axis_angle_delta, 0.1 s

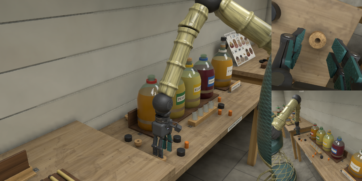R 538 208 73, 0 0 -100, 11 99 0, 54. Base. Camera 5 1119 770, 55 -75 -36, -81 -58 -3

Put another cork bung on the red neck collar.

position: 0.0 0.1 -0.1; rotation: 0.57 -0.78 0.25 0.3
base: 0.0 0.0 0.0
